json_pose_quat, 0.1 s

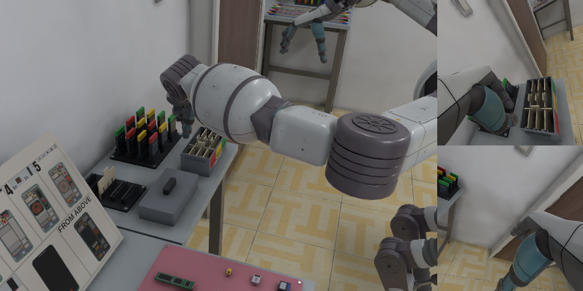R 601 -5 240, 0 0 -100, 100 0 0, 119, tips 21 -14 152, 30 130 154, 6 130 155. L 720 481 136, 6 -8 -100, -72 68 -10, 3, tips 21 -41 153, 24 -75 155, 9 -54 92. Base. Camera 84 1313 738, 45 -72 -53, -83 -55 4
{"right": {"position": [0.601, -0.005, 0.240], "rotation": [0.001, -0.707, -0.707, 0.000], "gripper": 0.119, "thumb": [0.021, -0.014, 0.152], "index": [0.030, 0.130, 0.154], "middle": [0.006, 0.130, 0.155]}, "left": {"position": [0.720, 0.481, 0.136], "rotation": [0.014, -0.395, 0.917, -0.047], "gripper": 0.003, "thumb": [0.021, -0.041, 0.153], "index": [0.024, -0.075, 0.155], "middle": [0.009, -0.054, 0.092]}, "base": [0.000, 0.000, 0.000]}

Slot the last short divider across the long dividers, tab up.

{"left": {"position": [0.733, 0.511, 0.136], "rotation": [0.018, -0.469, 0.882, -0.046], "index": [0.023, -0.075, 0.155], "middle": [0.009, -0.054, 0.093]}}
